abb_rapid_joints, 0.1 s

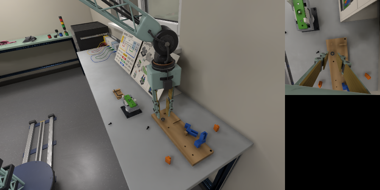R joints 20 66 62 0 52 -96, 979 -351 81, 0 0 -100, 97 -25 0, 37. Torso joints 167. Base. Camera 696 -780 557, 32 75 -58, 89 -45 -8
MoveAbsJ [20.3,65.9,61.6,0.1,52.5,-95.8], vmax, fine, tool0;
g_MoveTo 36.7;
Set_torso [167.5];
Set_base [0.0,0.0,0.0];

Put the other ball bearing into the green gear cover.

MoveAbsJ [20.3,66.3,62.0,0.2,51.4,-95.5], vmax, fine, tool0;
g_MoveTo 28.7;
Set_base [0.1,-0.2,0.0];
